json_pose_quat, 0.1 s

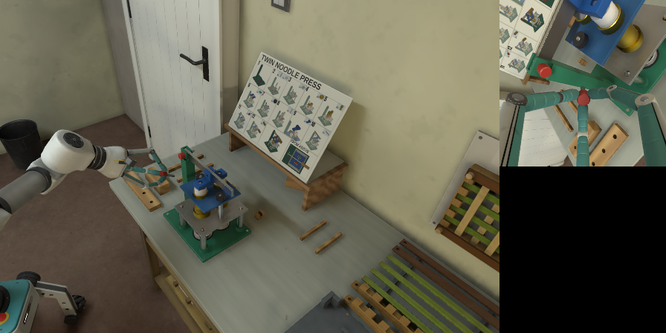R 714 6 212, 67 38 -64, -55 -32 -77, 13, tips 0 -12 199, 12 7 199, -11 7 199. Base. Camera 807 -836 929, 15 75 -64, 99 -17 4
{"arm": {"position": [0.714, 0.006, 0.212], "rotation": [0.368, -0.783, 0.454, -0.214], "gripper": 0.013, "thumb": [0.000, -0.012, 0.199], "index": [0.012, 0.007, 0.199], "middle": [-0.011, 0.007, 0.199]}, "base": [0.000, 0.000, 0.000]}

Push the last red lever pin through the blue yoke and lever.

{"arm": {"position": [0.732, -0.023, 0.229], "rotation": [0.432, -0.749, 0.435, -0.251], "thumb": [0.000, 0.007, 0.191], "index": [-0.013, -0.009, 0.186], "middle": [0.014, -0.008, 0.187]}}
